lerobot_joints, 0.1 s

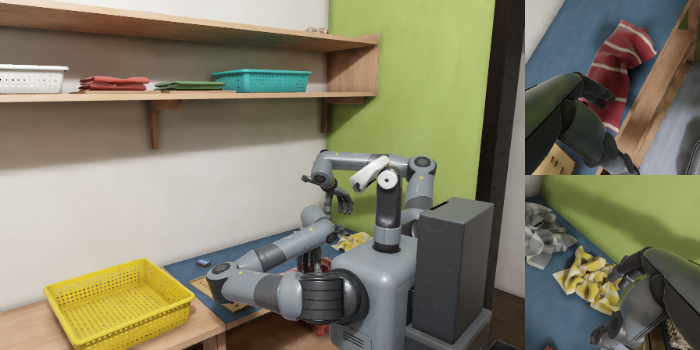R joints 144 87 -129 101 -92 110 -67, 470 -371 204, 0 -6 -100, -4 -100 6, 70, tips 17 4 123, 27 90 124, 6 90 125, -16 90 121. L joints 74 28 -59 127 65 -99 71, 373 -111 68, -20 15 -97, -79 55 25, 94, tips 17 9 123, 29 -101 125, 6 -102 125, -17 -102 121. Torso joints 465. Base. Camera -389 834 663, 72 -67 -20, -69 -73 -2
{"right_j1.pos": 144.1, "right_j2.pos": 87.1, "right_j3.pos": -129.3, "right_j4.pos": 101.3, "right_j5.pos": -92.5, "right_j6.pos": 109.9, "right_j7.pos": -66.6, "right_grip.pos": 73, "right_thumb_x.pos": 16.6, "right_thumb_y.pos": 3.6, "right_thumb_z.pos": 123.5, "right_index_x.pos": 27.5, "right_index_y.pos": 89.7, "right_index_z.pos": 124.4, "right_middle_x.pos": 5.6, "right_middle_y.pos": 90.0, "right_middle_z.pos": 124.7, "right_ring_x.pos": -16.4, "right_ring_y.pos": 89.6, "right_ring_z.pos": 121.3, "left_j1.pos": 74.5, "left_j2.pos": 27.9, "left_j3.pos": -59.1, "left_j4.pos": 127.4, "left_j5.pos": 65.2, "left_j6.pos": -99.3, "left_j7.pos": 71.1, "left_grip.pos": 98, "left_thumb_x.pos": 16.6, "left_thumb_y.pos": 8.5, "left_thumb_z.pos": 123.2, "left_index_x.pos": 28.6, "left_index_y.pos": -101.5, "left_index_z.pos": 124.9, "left_middle_x.pos": 5.6, "left_middle_y.pos": -102.0, "left_middle_z.pos": 124.6, "left_ring_x.pos": -17.5, "left_ring_y.pos": -101.6, "left_ring_z.pos": 121.3, "t1.pos": 465.3, "forward.pos": 0.0, "left.pos": 0.0, "turn_left.pos": 0.0}

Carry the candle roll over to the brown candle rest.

{"right_j1.pos": 144.2, "right_j2.pos": 87.1, "right_j3.pos": -129.3, "right_j4.pos": 101.3, "right_j5.pos": -92.5, "right_j6.pos": 109.9, "right_j7.pos": -66.7, "right_grip.pos": 72, "right_thumb_x.pos": 16.7, "right_thumb_y.pos": 3.3, "right_thumb_z.pos": 123.4, "right_index_x.pos": 27.1, "right_index_y.pos": 89.9, "right_index_z.pos": 124.4, "right_middle_x.pos": 5.6, "right_middle_y.pos": 89.8, "right_middle_z.pos": 123.9, "right_ring_x.pos": -16.3, "right_ring_y.pos": 89.6, "right_ring_z.pos": 121.3, "left_j1.pos": 77.6, "left_j2.pos": 27.4, "left_j3.pos": -59.9, "left_j4.pos": 124.8, "left_j5.pos": 64.6, "left_j6.pos": -98.1, "left_j7.pos": 73.6, "left_grip.pos": 99, "left_thumb_x.pos": 16.8, "left_thumb_y.pos": 9.4, "left_thumb_z.pos": 123.4, "left_index_x.pos": 28.6, "left_index_y.pos": -102.4, "left_index_z.pos": 124.8, "left_middle_x.pos": 5.6, "left_middle_y.pos": -102.9, "left_middle_z.pos": 124.5, "left_ring_x.pos": -17.4, "left_ring_y.pos": -102.3, "left_ring_z.pos": 121.2, "t1.pos": 464.9, "forward.pos": 0.0, "left.pos": 0.0, "turn_left.pos": 0.0}
